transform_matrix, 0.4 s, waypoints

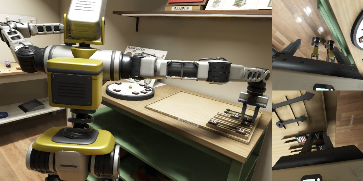R 93 -753 42, 0 0 -100, -61 -79 0, 35. L 360 162 171, 0 0 -100, 0 -100 0, 110. Base. Camera -744 -204 388, 96 -2 -29, 1 -100 8
right matrix: 0.789 -0.614 0.003 0.093 -0.614 -0.789 -0.002 -0.753 0.004 0.000 -1.000 0.042; gripper: 0.035
left matrix: 1.000 0.002 0.001 0.360 0.002 -1.000 -0.001 0.162 0.001 0.001 -1.000 0.171; gripper: 0.110
base: 0.000 0.000 0.000

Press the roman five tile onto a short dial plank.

right matrix: 0.789 -0.614 0.003 0.096 -0.614 -0.789 -0.002 -0.748 0.004 0.000 -1.000 0.074; gripper: 0.000
